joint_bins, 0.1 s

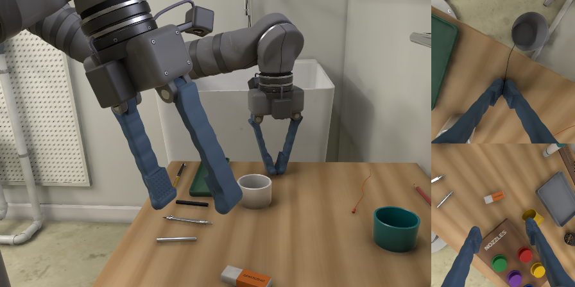R joints 47 49 -43 117 100 -126 38, 532 -281 153, 30 -2 -95, 78 -57 26, 80. L joints 51 -9 -14 50 140 127 74, 656 85 15, 0 0 -100, 98 21 0, 1. Camera 582 -636 338, -6 94 -35, 100 4 -5

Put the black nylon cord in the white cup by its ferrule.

128 128 128 128 128 128 128 164 128 128 128 128 128 128 128 3
